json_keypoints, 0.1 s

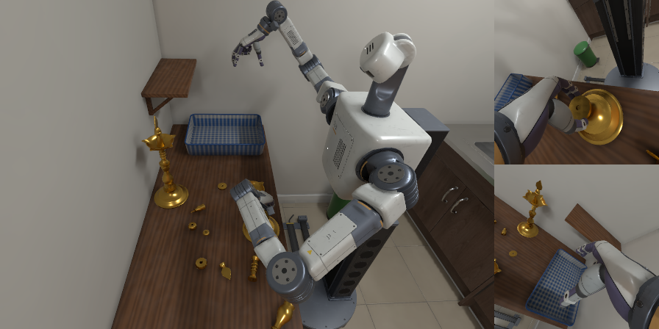R 393 -486 1321, 0 0 -100, 100 0 0, 96, tips 15 -12 123, 24 105 124, 6 106 125, -10 40 66, -21 39 60. L 348 4 896, 0 0 -100, 71 70 0, 50, tips 16 -14 124, 23 -80 125, 7 -80 125, -10 -43 56, -22 -42 50. Base. Camera 482 669 1721, -7 -76 -64, -100 6 4
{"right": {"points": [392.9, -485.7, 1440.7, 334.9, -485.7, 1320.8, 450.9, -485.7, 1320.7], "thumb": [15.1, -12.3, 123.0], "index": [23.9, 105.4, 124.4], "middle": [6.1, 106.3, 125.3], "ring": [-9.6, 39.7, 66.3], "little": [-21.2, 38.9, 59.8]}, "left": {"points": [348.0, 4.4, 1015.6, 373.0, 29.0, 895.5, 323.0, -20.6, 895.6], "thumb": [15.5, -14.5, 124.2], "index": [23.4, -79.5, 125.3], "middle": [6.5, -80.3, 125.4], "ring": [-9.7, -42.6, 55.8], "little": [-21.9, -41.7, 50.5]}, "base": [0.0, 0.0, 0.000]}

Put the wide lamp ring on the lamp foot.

{"right": {"points": [392.8, -485.7, 1440.8, 334.8, -485.8, 1320.8, 450.8, -485.8, 1320.8], "thumb": [14.9, -12.0, 123.1], "index": [23.6, 105.5, 124.3], "ring": [-9.6, 39.9, 66.4], "little": [-21.0, 38.9, 59.7]}, "left": {"points": [347.8, 4.0, 1010.5, 367.6, 23.3, 890.5, 328.0, -15.9, 890.5], "thumb": [16.1, -29.5, 122.2], "index": [22.8, -71.0, 124.3], "middle": [6.4, -73.1, 124.1], "ring": [-9.8, -42.8, 55.7], "little": [-21.5, -41.7, 50.4]}, "base": [0.0, 0.2, 0.000]}
